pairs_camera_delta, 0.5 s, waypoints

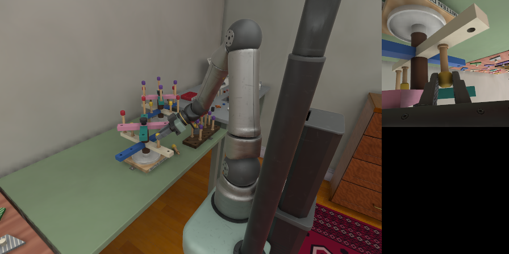R -141 37 900, -82 56 11, 19 46 -87, 21. Base. Camera 618, 4 -89 -46

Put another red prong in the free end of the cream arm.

position x=+0 y=+0 z=-1 rotation rx=-0.2 ry=-0.1 rz=+0.0 grip=+19 | base forward=+0 left=+0 turn_left=+0.0
